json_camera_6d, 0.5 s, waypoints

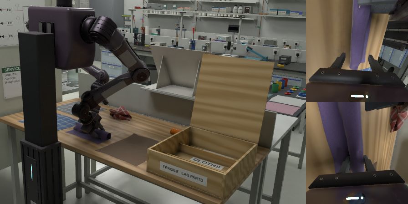R -288 168 1766, 34 59 73, 46 -78 42, 41. L -387 116 1855, -32 93 -16, -48 -30 -82, 72. Base. Camera 1544, 4 -96 -28
{"right": {"position": [-0.288, 0.168, 1.766], "rotation": [-0.819, -0.191, 0.542, 0.461, -0.781, 0.422], "gripper": 0.041}, "left": {"position": [-0.387, 0.116, 1.855], "rotation": [0.817, 0.193, -0.543, -0.476, -0.305, -0.825], "gripper": 0.072}, "base": [0.000, 0.000, 0.000]}

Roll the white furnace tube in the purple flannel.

{"right": {"position": [-0.288, 0.168, 1.766], "rotation": [-0.818, -0.192, 0.542, 0.463, -0.780, 0.422], "gripper": 0.039}, "left": {"position": [-0.390, 0.125, 1.853], "rotation": [0.817, 0.192, -0.543, -0.476, -0.305, -0.825], "gripper": 0.069}, "base": [0.000, 0.000, 0.000]}
